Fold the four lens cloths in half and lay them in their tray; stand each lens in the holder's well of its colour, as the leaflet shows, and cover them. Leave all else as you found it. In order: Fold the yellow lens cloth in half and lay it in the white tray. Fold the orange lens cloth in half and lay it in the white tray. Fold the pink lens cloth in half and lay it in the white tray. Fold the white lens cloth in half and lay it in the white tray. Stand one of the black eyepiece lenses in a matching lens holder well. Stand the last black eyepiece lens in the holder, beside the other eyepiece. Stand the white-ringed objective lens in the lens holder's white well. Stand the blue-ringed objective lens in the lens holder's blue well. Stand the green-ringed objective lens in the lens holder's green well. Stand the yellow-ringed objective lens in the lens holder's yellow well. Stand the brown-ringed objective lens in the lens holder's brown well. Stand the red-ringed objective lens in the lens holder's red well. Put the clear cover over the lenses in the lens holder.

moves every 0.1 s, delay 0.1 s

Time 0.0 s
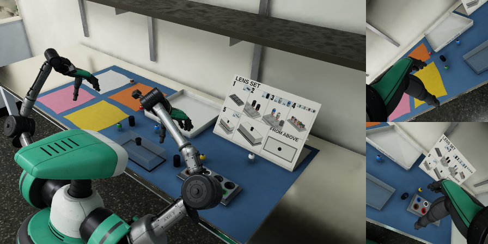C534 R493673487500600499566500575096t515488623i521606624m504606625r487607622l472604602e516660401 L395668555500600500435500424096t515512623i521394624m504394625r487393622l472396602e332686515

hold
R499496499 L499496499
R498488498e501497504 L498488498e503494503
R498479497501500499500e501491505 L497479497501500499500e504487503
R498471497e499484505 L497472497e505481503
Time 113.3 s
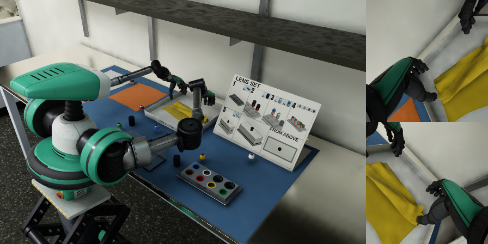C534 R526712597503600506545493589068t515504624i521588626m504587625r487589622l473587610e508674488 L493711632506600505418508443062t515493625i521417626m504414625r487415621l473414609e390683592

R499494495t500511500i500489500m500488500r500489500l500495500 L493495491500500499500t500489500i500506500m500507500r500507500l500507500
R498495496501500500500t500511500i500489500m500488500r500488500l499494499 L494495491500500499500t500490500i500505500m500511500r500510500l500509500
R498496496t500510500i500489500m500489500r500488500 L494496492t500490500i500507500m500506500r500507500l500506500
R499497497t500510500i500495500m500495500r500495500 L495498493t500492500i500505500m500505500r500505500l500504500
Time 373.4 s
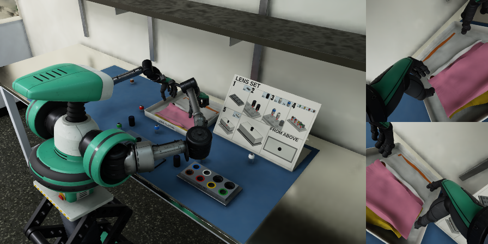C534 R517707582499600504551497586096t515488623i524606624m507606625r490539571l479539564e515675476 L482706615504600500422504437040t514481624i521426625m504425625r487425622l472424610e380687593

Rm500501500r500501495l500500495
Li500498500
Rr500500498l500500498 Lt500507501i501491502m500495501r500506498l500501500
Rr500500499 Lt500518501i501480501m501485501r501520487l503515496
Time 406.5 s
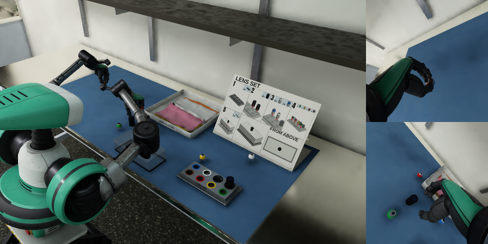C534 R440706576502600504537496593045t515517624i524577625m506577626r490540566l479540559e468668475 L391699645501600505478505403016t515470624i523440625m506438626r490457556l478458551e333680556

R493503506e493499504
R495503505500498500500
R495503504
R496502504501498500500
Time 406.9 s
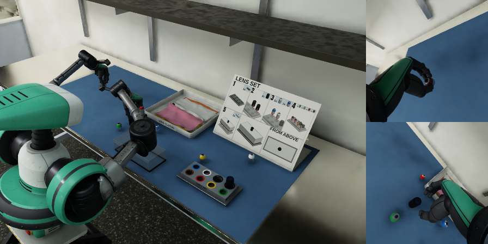C534 R438708578502600504534496594045t515517624i524577625m506577626r490540566l479540559e466668476 L391699645501600505478505403016t515470624i523440625m506438626r490457556l478458551e333680557

R496503504
R497503503500499500500
R497502502
R498501501500499500500
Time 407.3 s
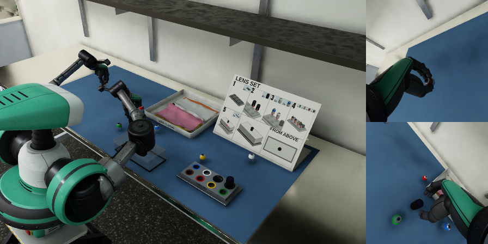C534 R436709580502600504533496594045t515517624i524577625m506577626r490540566l479540559e464669477 L391698645501600505478505403016t515470624i523440625m506438626r490457556l478458551e333680557

hold
hold
hold
R500502500
R500504501
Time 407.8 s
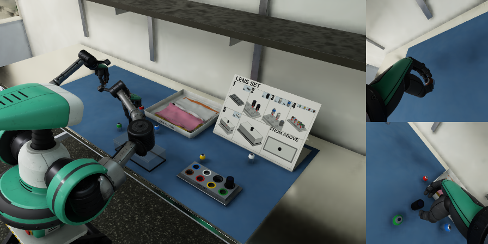C534 R436709580502600504532495595045t515517624i524577625m506577626r490540566l479540559e464669477 L391698645501600505478505403016t515470624i523440625m506438626r490457556l478458551e333680556

R500506501
R499507501t500501500m500499500
R499508500i500499500
R500509500t500502500i500498500m500498500
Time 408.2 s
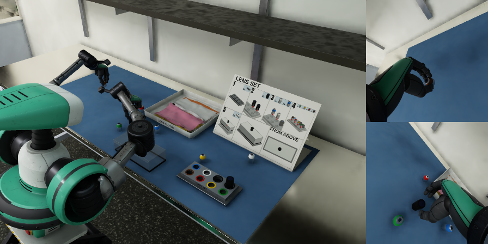C534 R436712580502600504532495595044t515517624i524577625m506576626r490540566l479540559e464670478 L391698645501600505478505403016t515470624i523440625m506438626r490457556l478458551e333680556

R501509500t500505500m500498500
R500509500t500502500i500498500
R500508500
R499508499
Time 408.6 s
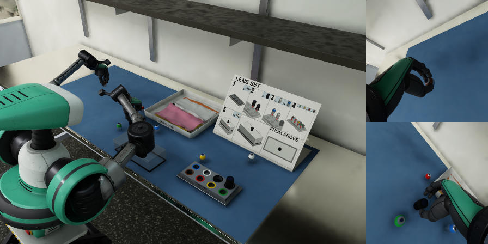C534 R436716581502600504532495595039t515520624i524574625m506574625r490540566l479540559e464672478 L391698645501600505478505403016t515470624i523440625m506438626r490457556l478458551e333680556

R500507499
R500505500
hold
Lt499489497
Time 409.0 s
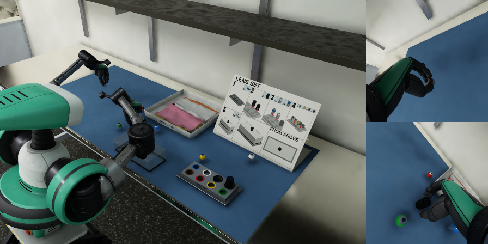C534 R436718581502600504532495595039t515520624i524574625m506574625r490540566l479540559e464673478 L391698645501600505478505403016t515470624i523440625m506438626r490457556l478458551e333680556

hold
Rt500501500i500499500m500499500
Rt501506499i500497500m500497499r500500499l500500499
R500500499t500501500i500499500m500499500r499500500l500499500
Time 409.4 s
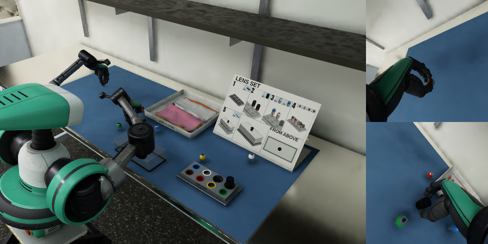C534 R436718581502600504532495595038t515520624i524573625m506573625r490540566l479540559e464673478 L391698645501600505478505403016t514470624i523440625m506437626r490457556l478458551e333680557

Rt500505499i500498499m500497499r500500499
Rt500500501i500498500m500498500r500500501
Rt500503500i500496500m500496500 Lt502489497
Rt500503501m500496501
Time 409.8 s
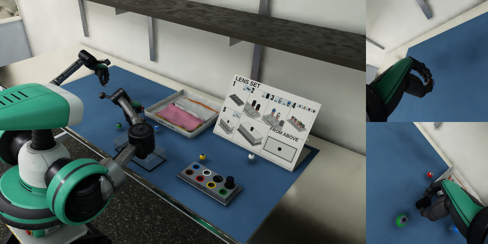C534 R436718581502600504532495595031t515524624i524570625m506570625r490540566l478539559e464673478 L391698645501600505478505403016t514470624i523440625m506437626r490457556l478458551e333680557

Rt500504500i500496500m500496500
Rt500504500i500496500m500495500
Ri500496500m500495500
Rt500501500i500498500m501500500
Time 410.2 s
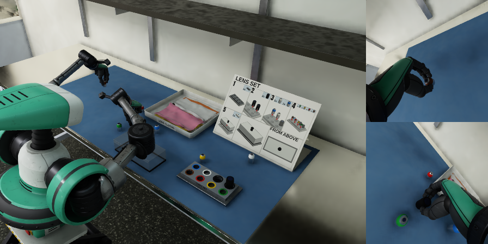C534 R436718581502600504532495595024t515527625i524566625m506565626r490540566l478539559e464673478 L391698645501600505478505403016t514470624i523440625m506438626r490457556l478458551e333680556

Rt500505499m500499499r500500499
Rt501510497i499498499m500497498r500500498l501501498
Rt501513497i499496499m500494498r500500497
Rr500500497l501501497
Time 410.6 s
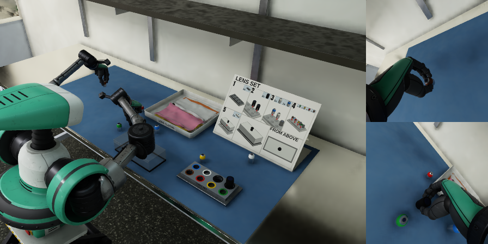C534 R436718581502600504532495595022t515529624i524566625m506566625r490540564l479539558e464673478 L391698645501600505478505403016t514470624i523440625m506438626r490457556l478458551e333680556

Ri499494499m500494498r500500497
Rr500500497l500500498
Rr500500497l500500498
hold
Rr500501497l500501498
